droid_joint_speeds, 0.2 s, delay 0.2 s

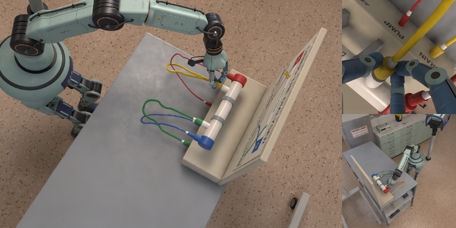R joints -7 43 54 -28 63 -60, 696 -12 174, 28 -37 -89, 27 92 -30, 10, tips 0 -30 145, 3 1 145, -6 1 147. Torso joints 256. Base. Camera 518 -580 1393, 2 31 -95, 98 16 7

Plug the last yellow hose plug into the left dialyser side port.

[0.01, 0.07, -0.14, 0.02, 0.05, -0.05, 0.79, 0.000, 0.000, 0.000, 0.000, 0.000, 0.000, 0.000, 0.000, 0.000, 0.000, 0.000, 0.000, 0.00]
